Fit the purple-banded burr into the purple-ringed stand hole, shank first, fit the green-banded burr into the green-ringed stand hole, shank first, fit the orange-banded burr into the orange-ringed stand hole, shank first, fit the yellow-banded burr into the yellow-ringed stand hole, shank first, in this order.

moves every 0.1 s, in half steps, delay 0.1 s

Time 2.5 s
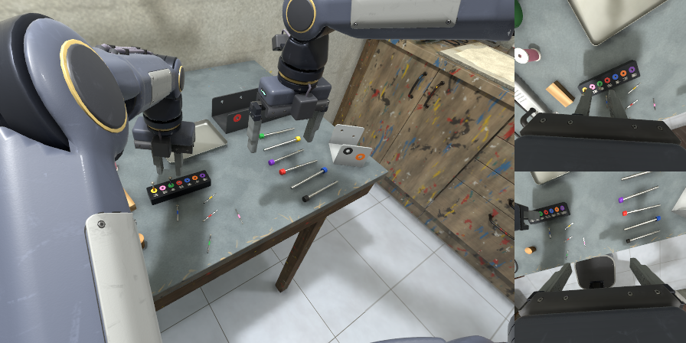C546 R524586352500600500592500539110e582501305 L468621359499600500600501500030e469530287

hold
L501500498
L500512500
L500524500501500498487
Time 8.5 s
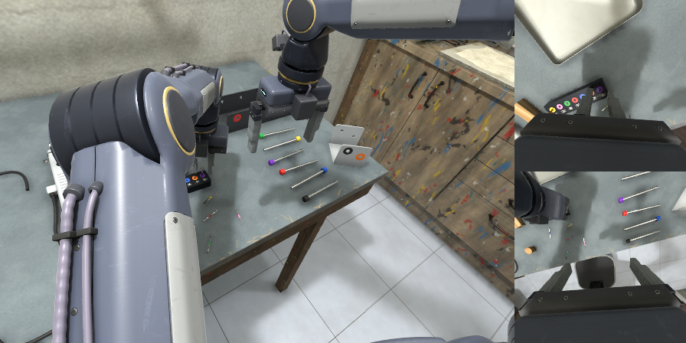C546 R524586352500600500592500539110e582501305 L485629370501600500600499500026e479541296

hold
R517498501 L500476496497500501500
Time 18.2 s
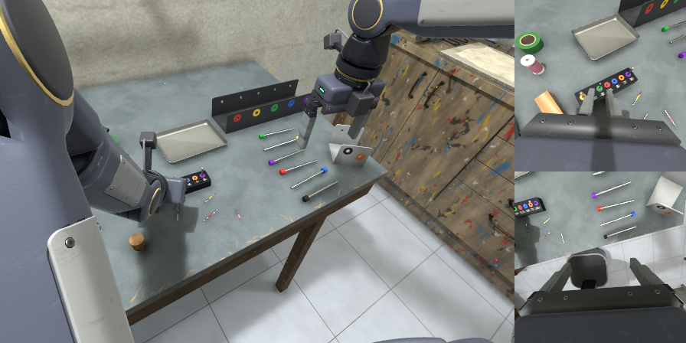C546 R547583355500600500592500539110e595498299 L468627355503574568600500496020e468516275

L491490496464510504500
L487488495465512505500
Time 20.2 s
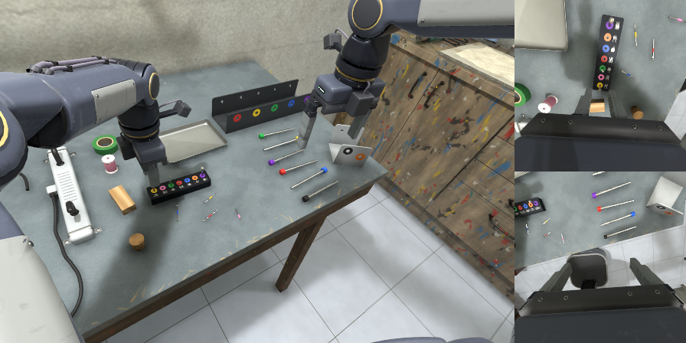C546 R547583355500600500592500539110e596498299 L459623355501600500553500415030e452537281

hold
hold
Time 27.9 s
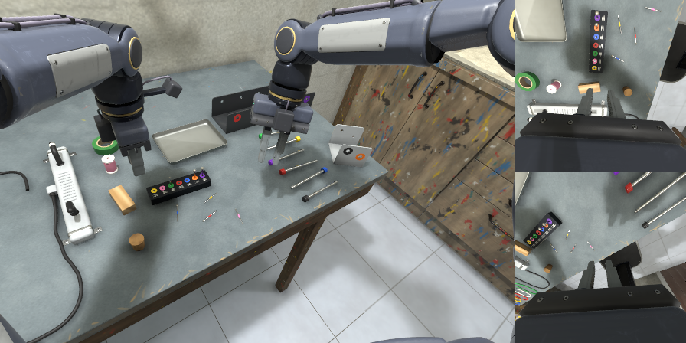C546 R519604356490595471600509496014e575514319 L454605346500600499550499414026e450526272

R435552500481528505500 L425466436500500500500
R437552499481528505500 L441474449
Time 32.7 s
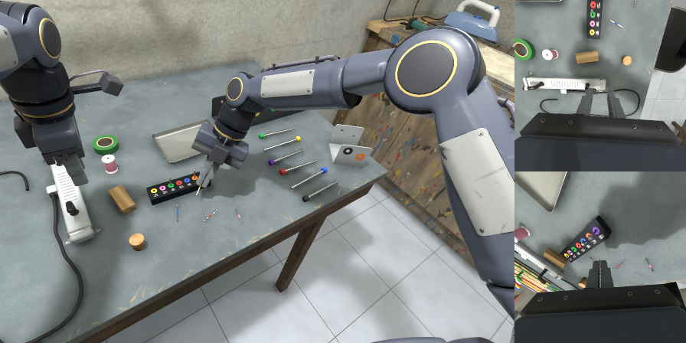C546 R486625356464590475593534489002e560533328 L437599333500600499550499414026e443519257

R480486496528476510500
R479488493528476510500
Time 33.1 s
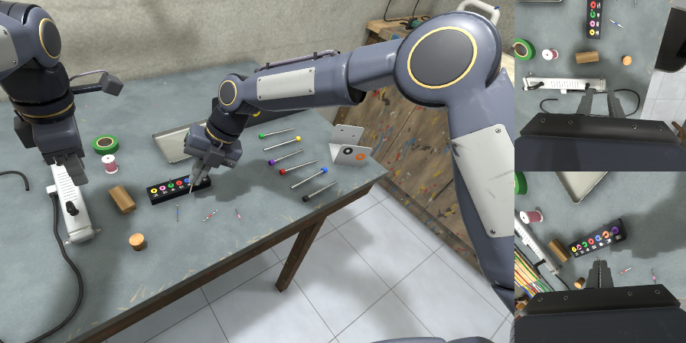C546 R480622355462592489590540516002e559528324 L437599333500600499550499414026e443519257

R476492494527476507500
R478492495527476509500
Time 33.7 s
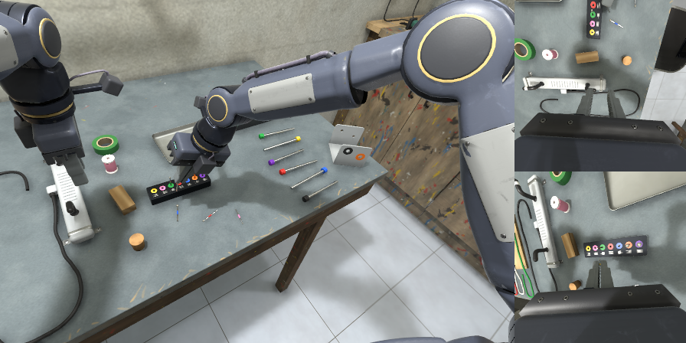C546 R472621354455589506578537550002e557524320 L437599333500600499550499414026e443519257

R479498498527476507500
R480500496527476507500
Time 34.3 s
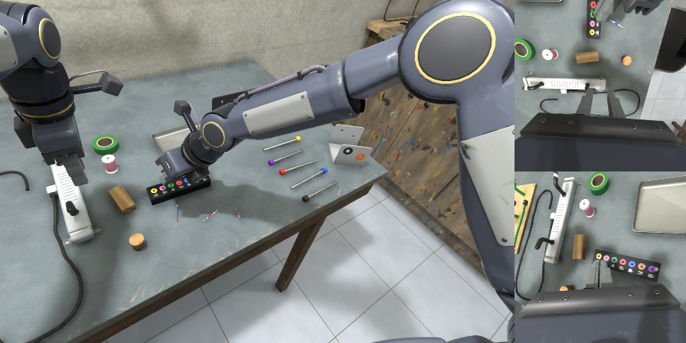C546 R465621354444581518558523578002e555524319 L437599333500600499550499414026e443519257

R485506500528476510500
R485508500528476510500
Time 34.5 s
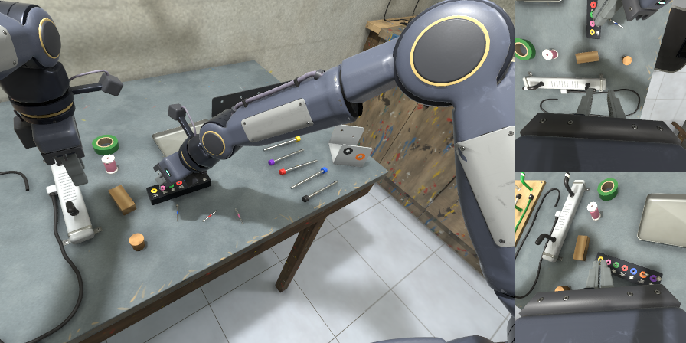C546 R464622354441578520552518583002e554525319 L437599333500600499550499414026e443519257

R487508501527478507500
R488508502525480506500
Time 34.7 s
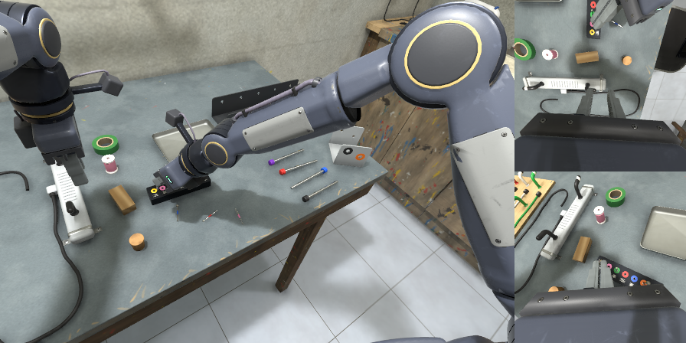C546 R462623354436573523542509590002e553527320 L437599333500600499550499414026e443519257

R492506499519482506500
R496504498513488505500
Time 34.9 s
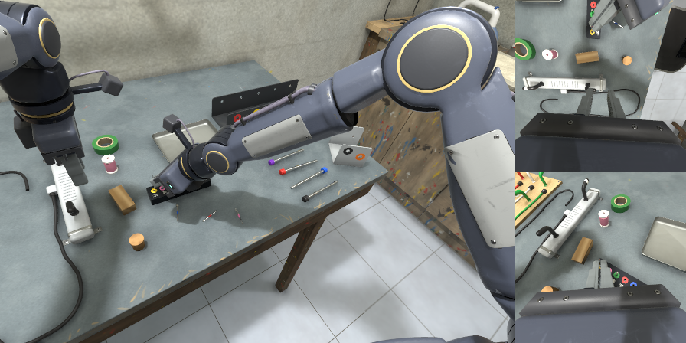C546 R461624354433570524537503593002e553527320 L437599333500600499550499414026e443519257

R500502500507494503500
hold
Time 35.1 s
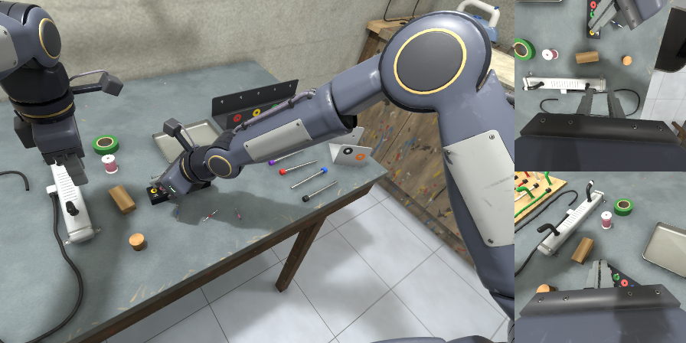C546 R460624354431568524534501594002e553528321 L437599333500600499550499414026e443519257

hold
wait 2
R500502500
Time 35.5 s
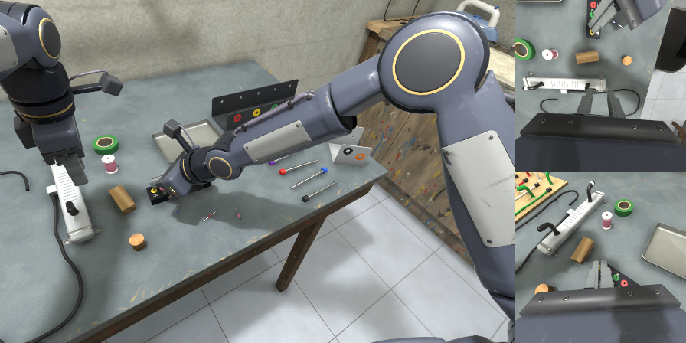C546 R460625354431568525534500594002e553529321 L437599333500600499550499414026e443519257

R500506500
R500506500
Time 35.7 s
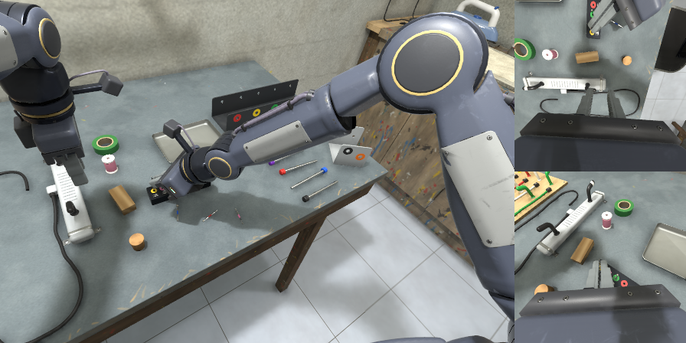C546 R460625354431568525534500594002e552529321 L437599333500600499550499414026e443519257

R503502499
R503502499
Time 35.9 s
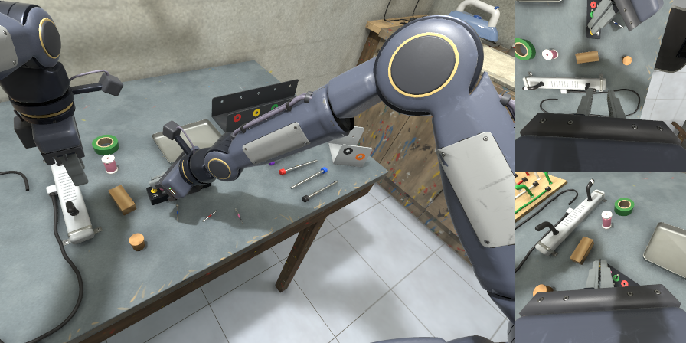C546 R460626354431568525534500594002e552530321 L437599333500600499550499414026e443519257

R503506499
R503508499
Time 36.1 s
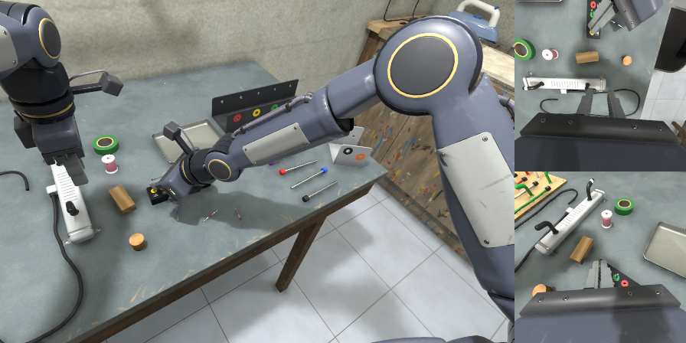C546 R460626354431568525534500594002e552530321 L437599333500600499550499414026e443519257

R503508499
R503508499
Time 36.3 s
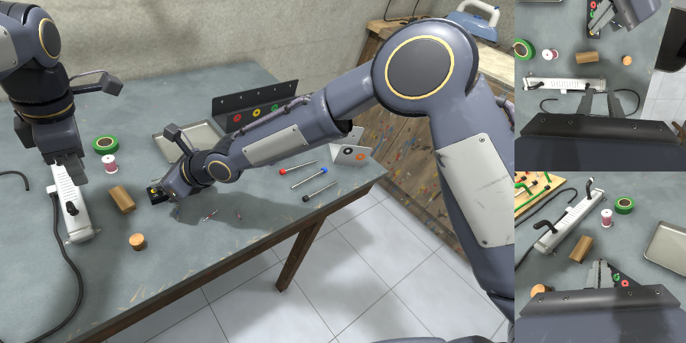C546 R460627354431568525534500594002e552530321 L437599333500600499550499414026e443519257

R501510498
R501510498
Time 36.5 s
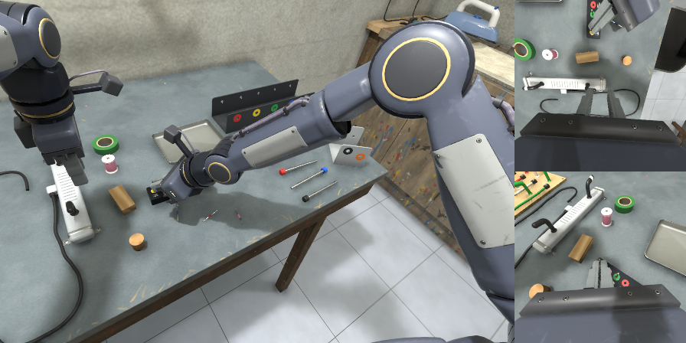C546 R460629354431568525534500594002e551531322 L437599333500600499550499414026e443519257

R503506499
hold
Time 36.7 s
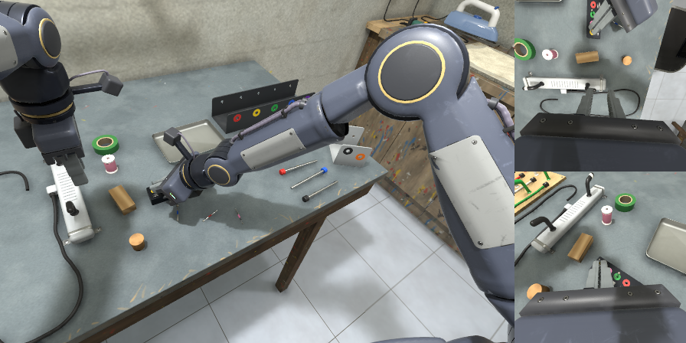C546 R460630354431568525534500594002e551532322 L437599333500600499550499414026e443519257

hold
hold
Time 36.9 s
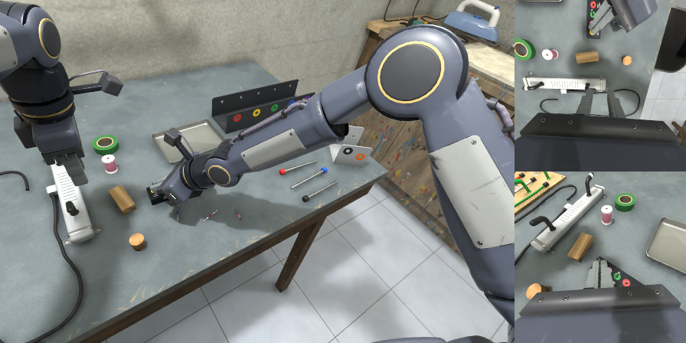C546 R460630354431568525534500594002e551532322 L437599333500600499550499414026e443519257

R503498499500500500510
R503498499500500500508
hold
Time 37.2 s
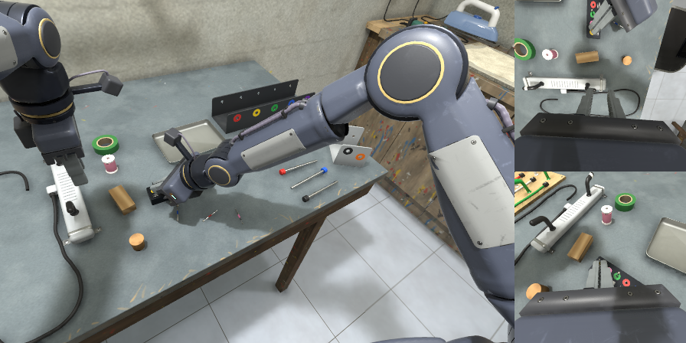C546 R460630354431568524533500594006e551532322 L437599333500600499550499414026e443519257

hold
hold
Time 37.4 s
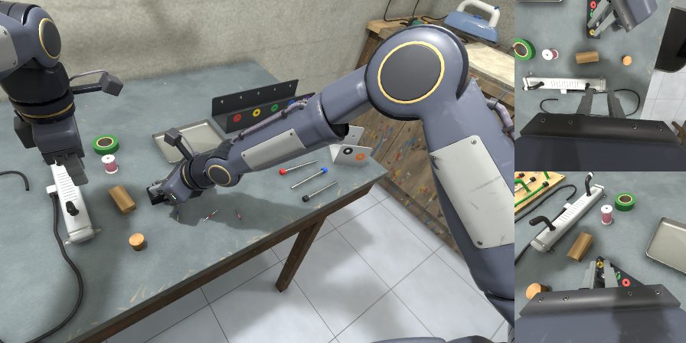C546 R460630354431568525534500594012e551532322 L437599333500600499550499414026e443519257

hold
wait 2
R517482492
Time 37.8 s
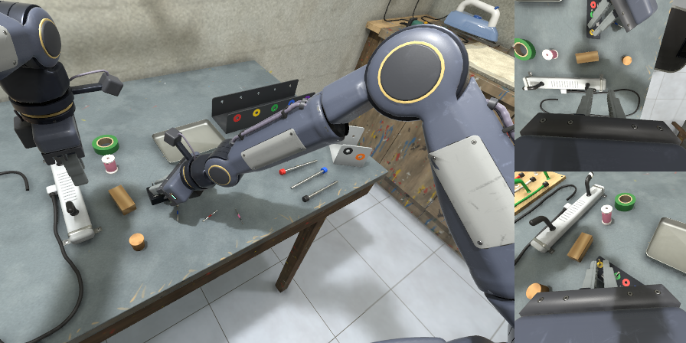C546 R460630354431568525534500594010e551532322 L437599333500600499550499414026e443519257

R534464486
R551442482 L503496497
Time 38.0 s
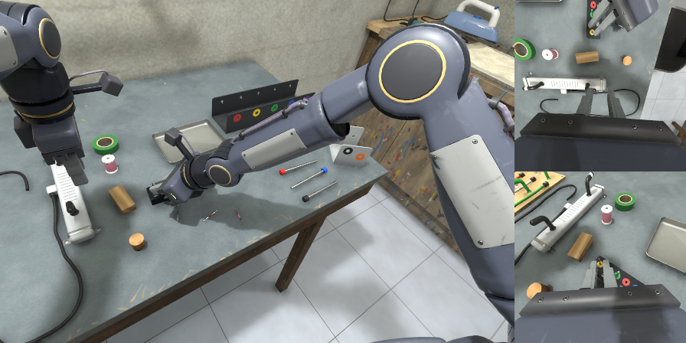C546 R461629354431568524533500594010e552531322 L437599333500600499550499414026e443519257

R559430479
R561422478
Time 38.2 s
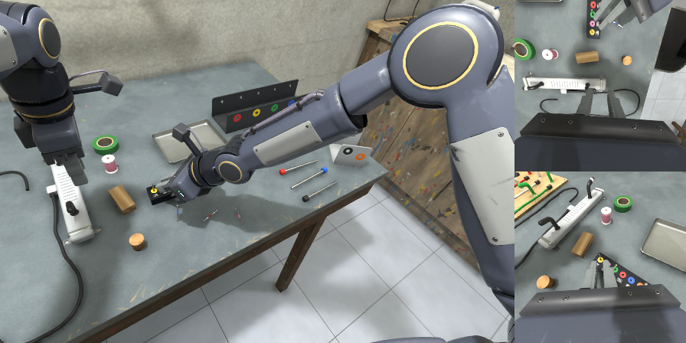C546 R468621352431568525534500594010e559521319 L437599332500600499550499414026e443519257

R557426479
R544440484
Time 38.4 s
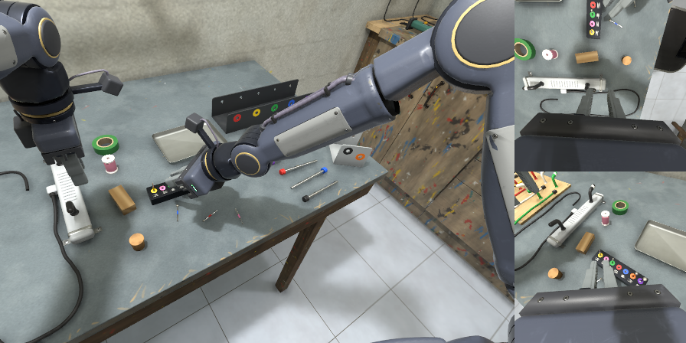C546 R472615350431568525534500594010e563517317 L437599332500600499550499414026e443519257

R529458488
R516478494
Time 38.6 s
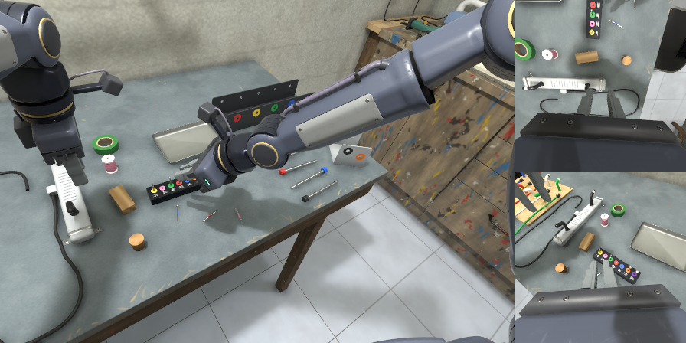C546 R478608348431568525534500594010e571511314 L437599332500600499550499414026e443519257

hold
R501498498
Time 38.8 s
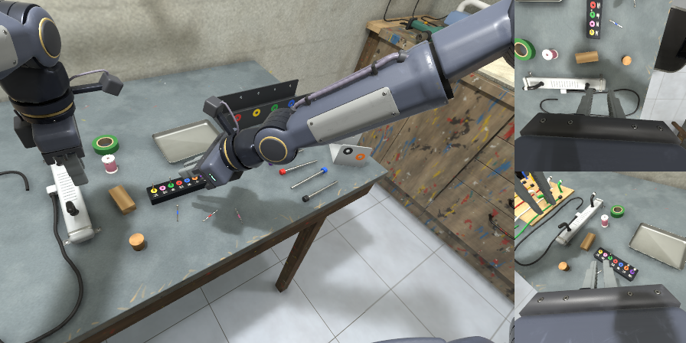C546 R479606348431568525534500594010e572511314 L437599332500600499550499414026e443519257

hold
hold
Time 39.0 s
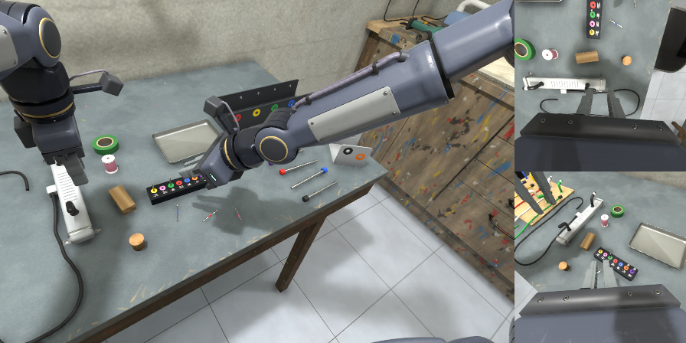C546 R479606348431568525534500594010e572511314 L437599333500600499550499414026e443519257

hold
hold
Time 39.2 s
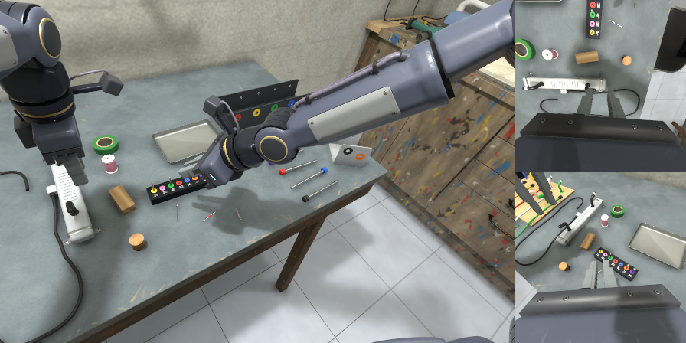C546 R479606348431568525534500594010e572511314 L437599333500600499550499414026e443519257

hold
hold
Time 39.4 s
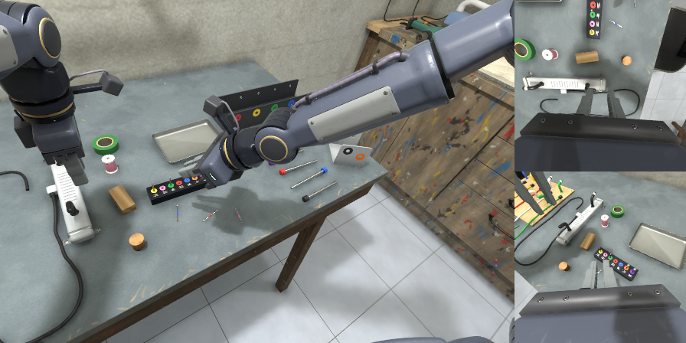C546 R479606348431568525534500594010e572511314 L437599333500600499550499414026e443519257

hold
hold
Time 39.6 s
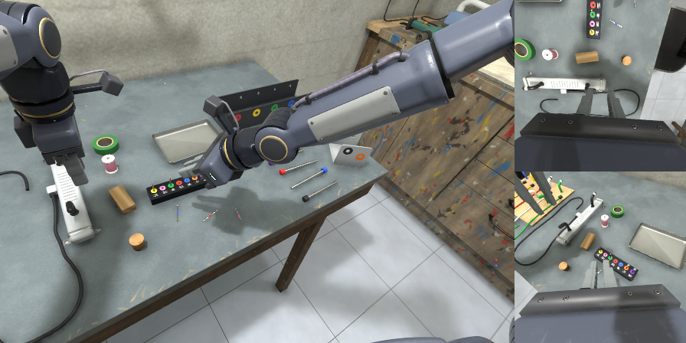C546 R479606348431568525534500594010e572511314 L437599333500600499550499414026e443519257

done
